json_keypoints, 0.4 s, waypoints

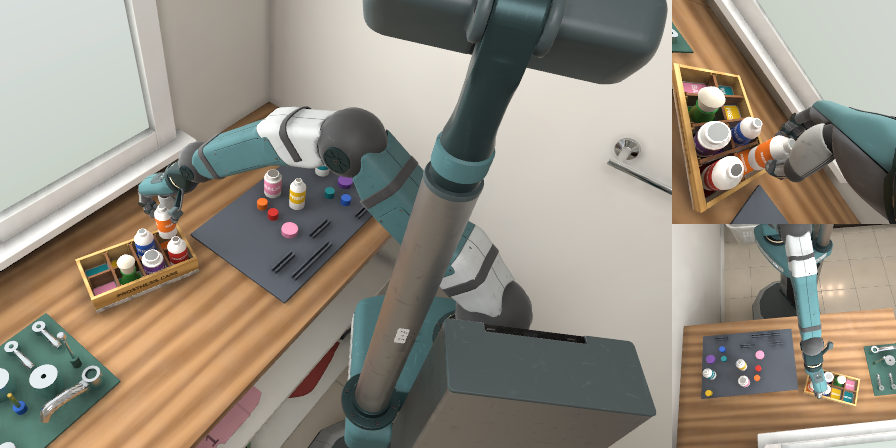R 351 626 128, 8 -3 -100, 33 95 0, 33, tips 15 22 124, 24 70 126, 7 70 125. Base. Camera -402 282 1013, 67 -3 -75, 8 -99 11
{"arm": {"points": [340.9, 629.0, 247.2, 342.3, 600.5, 127.6, 359.8, 650.9, 127.7], "thumb": [15.4, 22.0, 124.1], "index": [24.0, 70.2, 125.7], "middle": [6.5, 70.3, 125.1]}, "base": [0.0, 0.0, 0.000]}

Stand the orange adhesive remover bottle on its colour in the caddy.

{"arm": {"points": [340.6, 625.4, 209.2, 342.4, 606.3, 89.2, 355.9, 642.4, 89.8], "thumb": [16.2, 30.8, 122.6], "index": [23.2, 64.9, 124.4], "middle": [6.4, 66.6, 123.7]}, "base": [0.1, 0.0, 0.000]}
